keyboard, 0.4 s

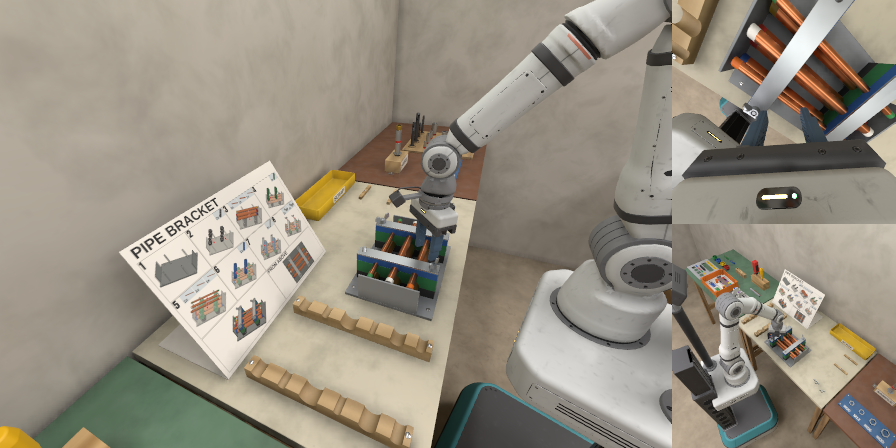R 196 445 572, -1 100 1, -31 -1 95, 46. Base. Camera 558, -2 54 84, 100 4 0

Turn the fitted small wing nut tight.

> d9 s19 q5
